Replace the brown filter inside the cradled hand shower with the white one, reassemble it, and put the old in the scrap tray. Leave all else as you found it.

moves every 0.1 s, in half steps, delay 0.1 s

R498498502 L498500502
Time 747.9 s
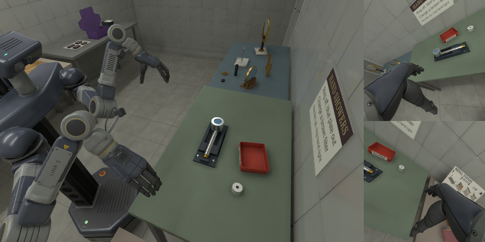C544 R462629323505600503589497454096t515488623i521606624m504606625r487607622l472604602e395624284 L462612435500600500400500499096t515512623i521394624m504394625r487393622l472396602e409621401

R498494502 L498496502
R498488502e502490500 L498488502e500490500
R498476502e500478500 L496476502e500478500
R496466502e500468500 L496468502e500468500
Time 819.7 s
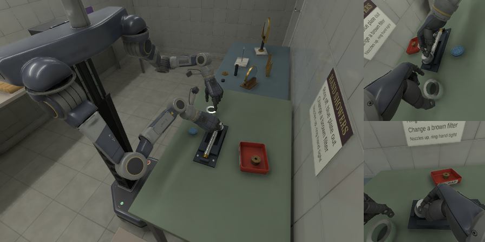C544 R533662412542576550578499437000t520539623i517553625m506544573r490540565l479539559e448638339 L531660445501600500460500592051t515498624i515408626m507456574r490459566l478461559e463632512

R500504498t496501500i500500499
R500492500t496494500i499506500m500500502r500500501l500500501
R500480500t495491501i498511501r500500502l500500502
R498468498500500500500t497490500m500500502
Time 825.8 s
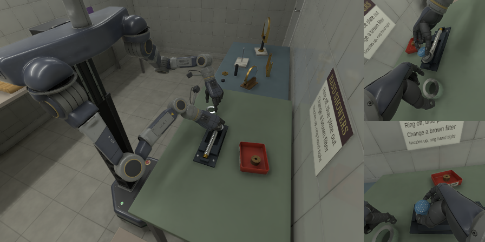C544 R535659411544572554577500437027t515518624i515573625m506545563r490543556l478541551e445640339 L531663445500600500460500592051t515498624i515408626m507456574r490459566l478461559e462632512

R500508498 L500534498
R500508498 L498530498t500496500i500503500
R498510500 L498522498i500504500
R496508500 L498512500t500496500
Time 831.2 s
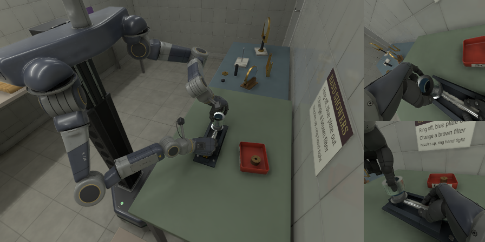C544 R524670389532570564594482472003t516535624i515562626m506543574r490540566l478539560e415643323 L535654412500600500413500450035t515487624i515419625m507455563r490457556l478459551e514608476

Rm500500497l501500497 L498522500e498504500
Rt500511497i502487496m500500497r500500497 L498520500e498506500
Rt498504499i500493498m500500497r500500497l500500497 L498516500
Rm500500497r500500497 L498510500
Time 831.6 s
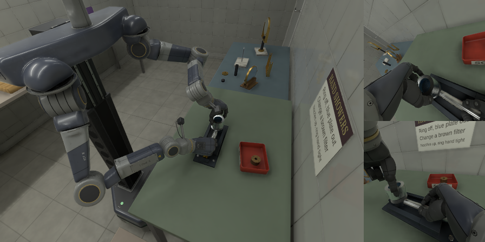C544 R524670389533569564594482472000t517538623i517559625m506543571r491540563l479539557e415643323 L535659412500600500413500450035t515487624i515419625m507455563r490457556l478459551e514608476

Rm500500497r499501498l500501498 L498506500
hold
Rl500501499
Rm500500499r500501499
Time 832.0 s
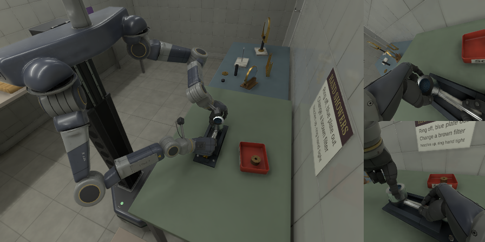C544 R524670389533569564594482472000t517538624i516559626m506544567r490541560l478540554e415643323 L535661412500600500413500450035t515487624i515419625m507455563r490457556l478459551e514609476

Rm500501498r500501498l500501499
Rt498503499
Ri501494498r500501499 L498500500500514500500t501479497i502521497l500499500
Rt498502499 L498500500500538500500t501481497i502520497
L498498500500566500500t501482497i502519497e492470562
Rt498503499i501493498 L498500500498588500500t501482498e484454584
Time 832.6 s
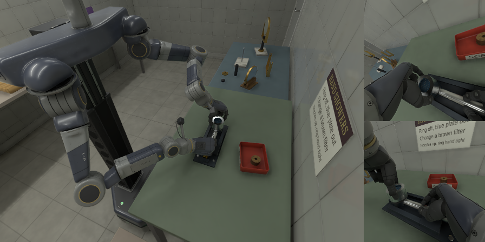C544 R524670389533569564594482472000t517538624i516559625m506545566r490542558l478541553e415643323 L535661412500600500405500468035t514487624i515419625m507455563r490457556l478458551e513608480

Rt498504499 L498500500498598500500i502518498
Rm500499500 L498498500500602500500t501482498e468442591
Rm500499501r500500501 L498500500500602500500
Ri501492498l500500501 L496502500498596500500e479424549
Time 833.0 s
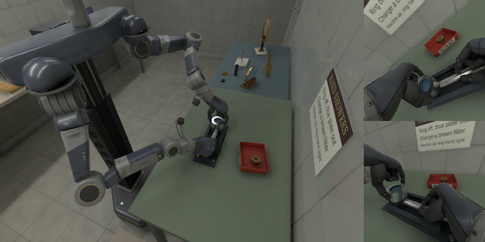C544 R524670389533569564594482472000t517538624i516559626m506544566r490542558l478541553e415643323 L535661412500600501409499541035t515487624i515419625m507455563r490457556l478458551e509597499

L496500500498586500500t501481497i502520497
L498500498498566502500
Ri501493498m500501499r500500499l501500499 L500500498498550502500
Rt498502499i500495498 L500500498498544500500
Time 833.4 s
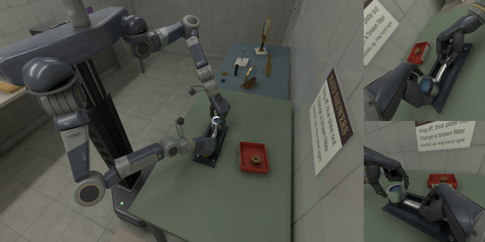C544 R524670389533569564594482472000t517538624i516558626m506544566r490542559l478541554e415643323 L535661412499600500446499584035t514487624i515419625m507455563r490457556l478458551e506579505

Rt498501500i500496499l501500500 L500500498500544498500
Rt498500500i500497499m500499502r500500501l500499501 L500500500500548498500
Rt498502499i501495498 L500500500500554500500i501518498
Rt498501499 L498500500500558502500
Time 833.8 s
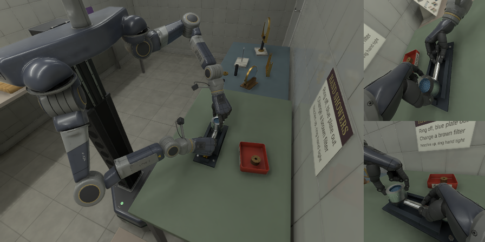C544 R524670389533569564594482472000t517538624i516559626m506544567r490542559l479540554e415643323 L535661412500600500477500597035t515488624i516420625m507455563r490457556l478458551e507577504

Rr500499501l500500501 L498500498500564500500
Rt498504499i501492498 L498500498500580500500e519552464
L498500498500596500500
Rm500500501 L498500498500604500500e544522417
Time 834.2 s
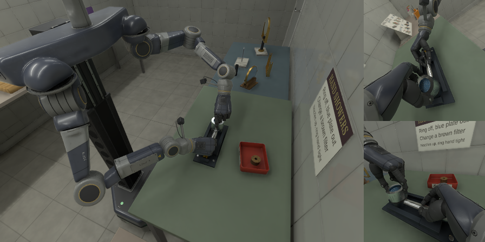C544 R524670389533569564594482472000t517538623i516559625m506544568r490541560l478540555e415643323 L535661412500600500531500595035t516487624i515419626m507455563r490457556l478458551e508591502

Rr500500501 L498498500500606500500
L498498500500606500500e542496399
L496498500502604500500t499481498i502519497
Rr500500499 L496498500502604498500e529486393
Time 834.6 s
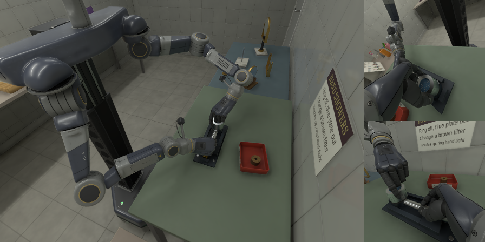C544 R524670389533569564594482472000t517538624i516558626m506544568r490541561l478540555e415643323 L535661412500600499589501546035t516487624i515419626m507455563r490457556l478458551e516594484

Rm500500499 L496498500502602498500
Rr500501498l501500499 L498498500502588500500e510484420
Rm500501498 L498498500502570500500t499486498i501514498
Rl500501499 L498498500502540498500t500495500i500505500
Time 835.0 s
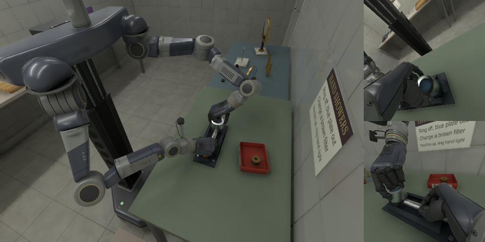C544 R524670388533569564594482472000t517538624i516559626m506544568r490541560l479540554e415643323 L535661412499600499598500479035t515488625i515420626m507455563r490457556l478458551e521591465

Rm500501498r499501499l500501499 L498498500502512498500t500501500i500499500
Ri501493498r499500498 L498498500502478500500t500502500i500498500
Rt498503499l500500499 L498498500502448500500t499503500i500497500e497508532
Rr500500499 L498500502502422500500t500504500i500496500
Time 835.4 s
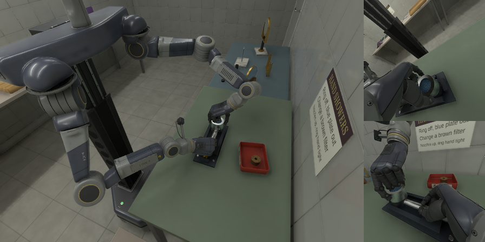C544 R524670388533569564594482472000t517538624i516559626m506545566r490542558l478541553e415643323 L535661412500600499598500480039t515490625i515417626m507455563r490457556l478458551e521590463

Ri500494498 L498500502500406500500t500506500i500494500m500501505r500500503l501502503e488516578
Rt498502499r500500501 L498500502500398500500t500504500i500496500m500502507r500501503l500501503
Rm500499500l501500501 L498498502500396500500m500502507r500502507l500501504e472508597
Rt498503499 L498498500500396500500m500500506r500501503
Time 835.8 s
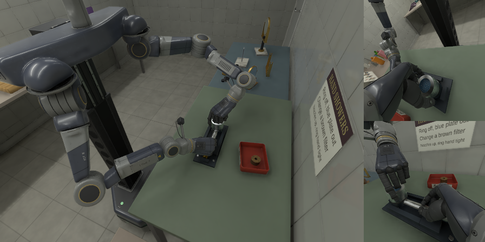C544 R524670389533569564594482472000t517538624i516559626m506545565r490542558l478541553e415643323 L535661412500600500587500549046t515495625i515411626m507457568r490458559l478459554e518593479

Rt498504499i501493498 L498498500500396500500l501502504e458500593
L498498500498398498500m500499503r500500502
L498498500500400498500l501501503e464470567
Rm500500501 L498498500500416500500e477452545
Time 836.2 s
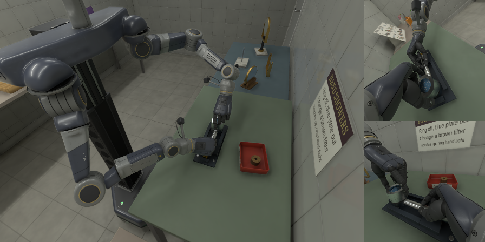C544 R524670389533569564594482472000t516538624i516559626m506544566r490542559l479541553e415643323 L535661412500600500527500596046t515496625i515411626m507457573r490459563l478461558e509593499

L498500500498432500500r500500502e494434516
L500500498500438500500r500500502l500500501
Rm500500499 L500498498500444500500
Rr500500499l500500499 L498498498498454500500r500501501
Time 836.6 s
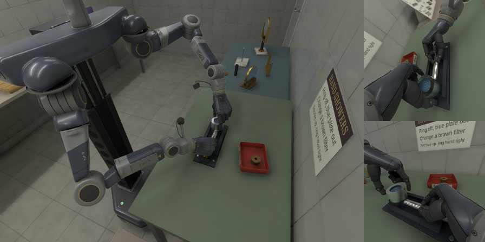C544 R524670389533569564594482472000t516538624i516559626m506544566r490542559l479541553e415643323 L535661412500600501476499597047t515496625i515411626m507456574r490459565l479461559e507579504

L496498500498458500500e507458478
Rt498503499 L496500500500460500500
L498500498500460500500
L500498498500450500500
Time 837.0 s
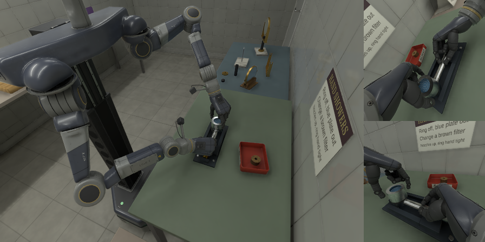C544 R524670389533569564594482472000t516538624i516559626m506544566r490542558l478541553e415643323 L534661412500600500447499585047t515496625i515411626m507456574r490460566l478461560e508569501

L500500500500430500500
Ri501494498 L502498500500412498500e510592482
L502496500500400498500
L502498498500396498500e534566423
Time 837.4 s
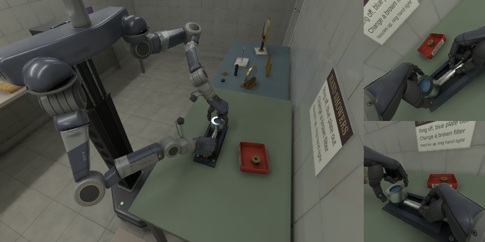C544 R524670389533569564594482472000t516538624i516559626m506544566r490542558l478541553e415643323 L535661412500600500410500544047t515496625i515411626m507456574r490460566l478461560e508587502

L500500500502396500500
Rt498504499i501492498 L498500500502400500500t500496500i500504500e528552403
L496500502502414500500t500493500i500505500
L496500502502436502500t500495500i500505500l500500499
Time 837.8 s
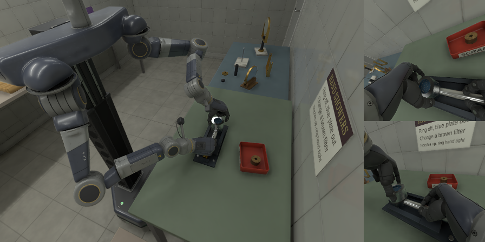C544 R524670389533569564594482472000t516538624i516558626m506544565r490542558l478541553e415643323 L535661412500600499404500470044t515494625i515414626m507456574r490460566l478461560e514601485

L496502500502466502500t500499500l501500500
Rt498502499i501494498 L496502500502496500500t500502500i500504500
Rt497501499i500495498m500500501r500500501l501500501 L498500500500528500500t500501500i500501500e502478520
Rt497500500i500497499m500500502r500500502l501499502 L500498500500556500500t500491499i500509499m500500499r500499499l500500499
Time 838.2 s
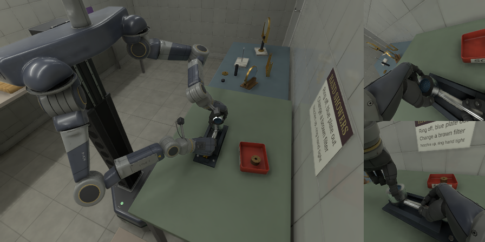C544 R524670388533569564594482472000t517538624i516558626m506544565r490542558l478541553e415643323 L535661412500600500411500454040t515492625i515418626m507456574r490460566l479461560e515605477

Rm500500503 L500498500500580500500t501482498i501517498m500500497r500500497l500500497
Rt498504499i501493498m500500501 L498500500500596500500t501478498i502521497e476454589
L498500500500602500500t500480498m500500497r500500497l501500497e470442591
Rm500500498r500500499l500501499 L496498500500604500500t500477497i502523496m500500497r500500497l501499497e468434579
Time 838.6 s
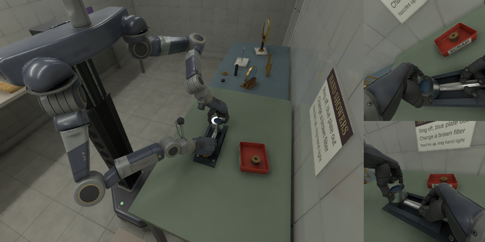C544 R524670389533569564594482472000t516538624i516559626m507544568r490542560l479540554e415643323 L535661412500600500401500515036t516489625i515420625m507456571r490460563l479461557e513597491

Rr500500498 L496500500498600500500m500500497r500500497e473426557
Rt498503499 L496500500498594502500m500500497r500500497l500500498
Rt498502499 L498500502498572500500m500500497r500499497l500500498e500406498
Ri501494498 L500500500498550500500e508422480
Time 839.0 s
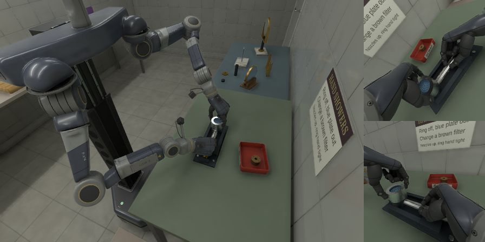C544 R524670389533569564594482472000t516538624i516559626m507544566r490542558l478541553e415643323 L534661412499600501435499576035t516489625i514420625m507456567r490460559l479460554e508580503

L500498500500540500500t500479497i503521497m500500497r500499498l500499498
Rt498504499i501493498 L502498502500536500500e504468486
L502500500500536500500i503520497m500499498r499499499
L502500500500540500500t499479497i502521496m500499498l500499499
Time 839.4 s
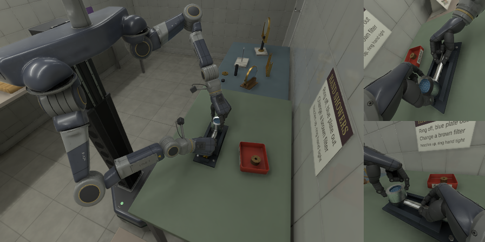C544 R524670389533569564594482472000t517538624i516559626m507544566r490542558l478541553e415643323 L535661412500600501461499592035t516489625i515420625m507456564r491459557l479459552e509567499

Rr500500501 L500500500500548500500t499478497r499499499
L500500500498556500500i502522496r500499499e490586520
Rr500501500 L498498500498562500500
Rt498502499 L498498500500576500500e513564474
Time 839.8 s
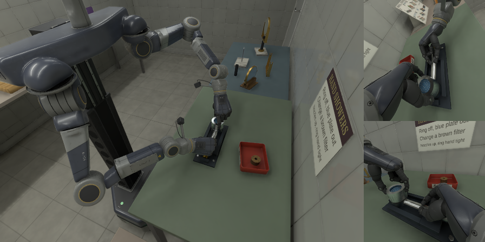C544 R524670389533569564594482472000t517538624i516559626m507544566r490542559l478541553e415643323 L535661412500600500497500600036t516489625i516420625m507455563r490458556l478459551e507581504

Ri501494498 L498500500500592500500
Rt498501499 L498500500500602500500e540528425
Rt498502500i501493498 L498500500500606502500
Rt498504499 L498500498502606502500e541504397
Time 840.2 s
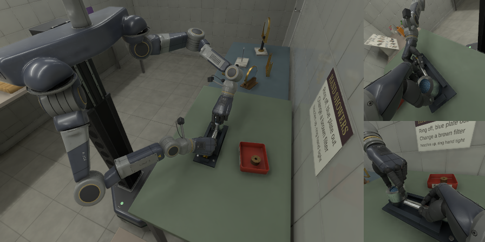C544 R524670389533569564594482472000t517538623i516559626m507544566r490542559l478541553e415643323 L535661412501600500562500579036t516489625i516420625m507455563r490458556l478459551e512591495

Ri501492498r500499500 L496500500502604500500
L496500500500604500500e527490397
L498498500502604500500
Rt497503499i500493497 L498498498502592500500
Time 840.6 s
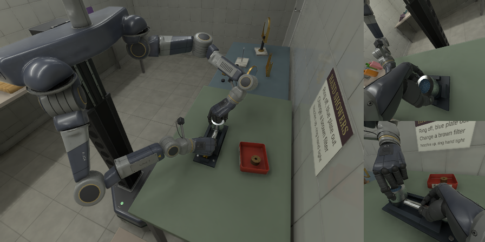C544 R524670389533569564594482472000t517538624i516558626m507544566r490542559l478541553e415643323 L535661412500600499599500512036t516489625i516420625m507455563r490458556l478459551e519591474

Rt497501500i500495498 L496498498502574500500e506490434
Rt497500500m500500501 L496498500502544500500
Rt498502499i501494498r500500501l500499501
Rt498503499i501493498 L496498498502504500500
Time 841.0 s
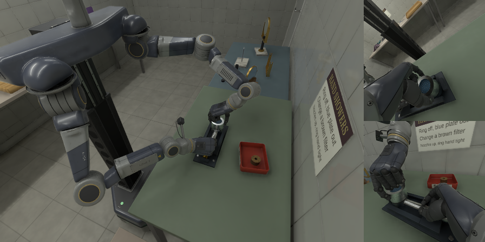C544 R524669388533569564594482472000t516538624i516559625m507544566r490541559l478541553e415643323 L535661412500600499595500468036t516489625i516420625m507455563r490458556l478459551e521589462

Rt498504499i501492498m500500499r500501499l500500499
hold
Rr500500499l501500499
Le498518500
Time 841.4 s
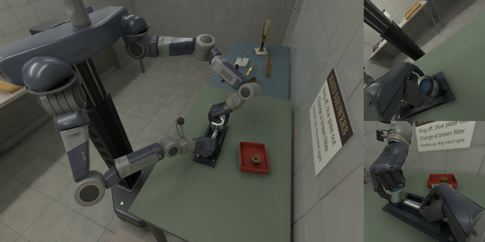C544 R524669388533569564594482472000t516538624i516558626m507544566r490542558l478541553e415643323 L535661412500600500595500467036t516489625i516420625m507455563r490458556l478459551e521589461

Rt498502499i501494498 Le496530502
Rt498501499i501495498 Lt499489499i500511499
Rt498500500i501496499m500500501r500500501l500500501 Lt499500500i500501500
Rm500500502r500500502l500500502 L496498500500488500500t500502500i500499500
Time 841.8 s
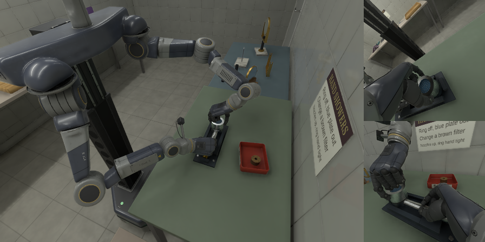C544 R524670388533569564594482472000t516537624i516558625m507544566r490542558l479540553e415643323 L535661412500600500595500467037t516489625i516420626m507455563r490458556l478459551e521592462

Rt498504499i501493498 L496498500500462500500t500503500i500498500e499508522
Rr499500500l500501500 L498500500500434500500t500503500i500496500
Ri501492497m500500499 L498500502500412500500t500505500i500493500m500501503r500501502l500501501e490516568
Rt498502499i501493498r500500498l500500499 L498500502500402500500t499503500i499494500m500501507r500503503l501503503
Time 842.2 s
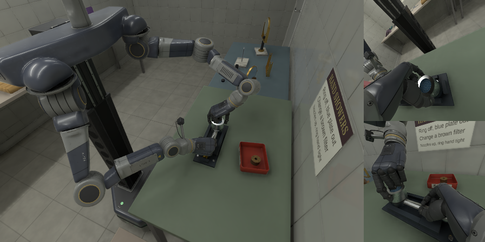C544 R524670388533569564594482472000t517538624i516559626m507544567r490542560l478541554e415643323 L535661412500600500600500503042t516493625i516416626m507455563r490458556l478459551e520594467

Ri500494498r500500499 L498498500500398500500m500501508r500501506l500502505
L498498500500396500500m500500506r500501504
Rt498504499i501493498m500500499l501500499 L500498500500396500500m500500505r500500503l500500502e456520593
L500500500498396500500r500500502l501500502
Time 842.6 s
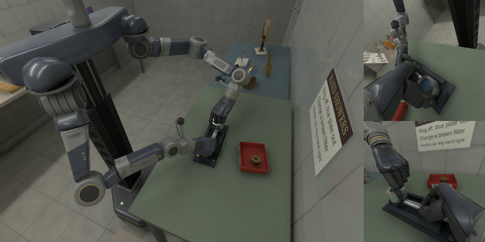C544 R524669389533569564594482472000t516538624i516559625m507544566r490542559l478541553e415643323 L535661412500600501569499572046t515495625i515411626m507457571r490460562l478461556e514599487

L498500500498396500500r500500502e454498577
Rt498503499 L498498500498404500500r500500502l501500502
Ri501492497 L498498500500418500500r500500502l500500502e477470543
Rr500501499 L500500498500428500500r500500502
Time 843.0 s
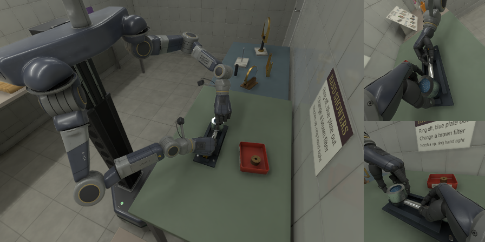C544 R524670388533569564594482472000t516538624i516559626m507544566r490542559l479541553e415643323 L535661412500600500503500600046t515495625i515411626m507457574r490460564l479461558e504598504

Ri501493498 L500500498500432500500e504444510
Ri501492498 L498498500498436500500l500500501
L496498500498440500500
L498500500500440502500
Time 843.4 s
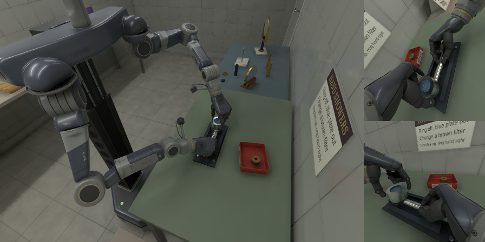C544 R524670388533569564594482472000t517538624i516558626m507544566r490542558l479541553e415643323 L535661412500600500455500589046t515495625i515411626m507457574r490460566l478461559e503589508

L500500500500430500500
L500498498500418498500e503572472
Rt498502499i501494498 L502496498500408498500
L502498500500400500500e526566425
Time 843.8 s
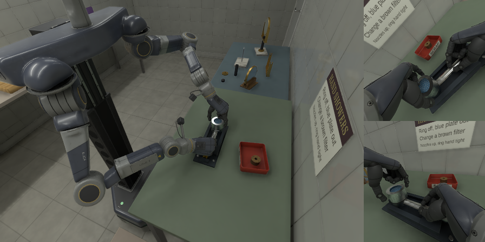C544 R524670388533569564594482472000t516538624i516558626m507544566r490542558l479541553e415643323 L535661412500600500415500552046t515495625i515411626m507457574r490460566l478461560e503599506

Rt497501500i500495498m500500501r500499501l500500501 L500500502502396500500
Rt498503499i500494498 L500500502502394500500t500501500e529552395
Rt498504499i501493498 L498500502502406500500t500492500i500508500
L496500502502424500500t500498500i500502500
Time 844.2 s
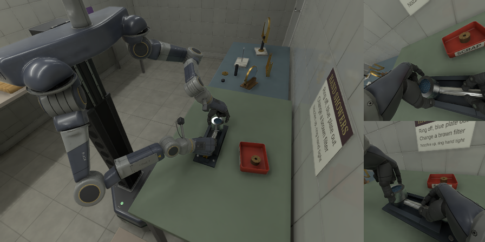C544 R524670388533569564594482472000t516538624i516558625m507544566r490541559l478541553e415643323 L535661412500600499402500478046t515496625i515412626m507457574r490460566l478461560e508613488

L494502502502450502500t500491500i500509500m500500499r500499499l501500498e509516446
Lt500497500i500504500m500500501r500500501l501500500
L500500500502512500500i500499500r500500501
L500500500500542500500t500498500i500503500l500500501
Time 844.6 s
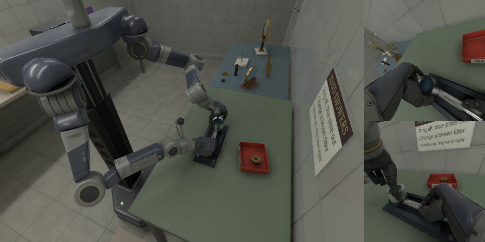C544 R524670388533569564594482472000t517538624i517558626m507544566r490541559l478541553e415643323 L535661412500600500413500451037t515489625i515417626m507457574r490460566l479461559e510617477

Rm500501499r500501499l500500499 L500498500500568500500t500490499i501512499m500500498r500500498l500499498e492472566
L498498502500590500500t501481497i502521497m500500497r500500497l500500497
L498500502500602500500t500479497i502521497m500500497l501500497e474450601
Rt498503499 L498498502500604500500t500476496i502522496m500500497r500500497l501500497
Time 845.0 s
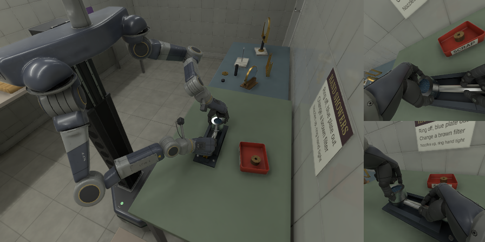C544 R524670388533569564594482472000t517538624i517558626m507545566r490542558l478541553e415643323 L535661412500600500400500505035t516488625i515420625m507457572r490460564l479461557e508612489

Rt498502499 L498498500500600500500m500500497r500500497e476432579
Ri500493498 L498500500498596500500i502522496m500500497r500500497l500500498
L498500502498588500500t500478496m500500497r500500497l500500498
Rt498503499i501492497 L500498502498574500500e508420510
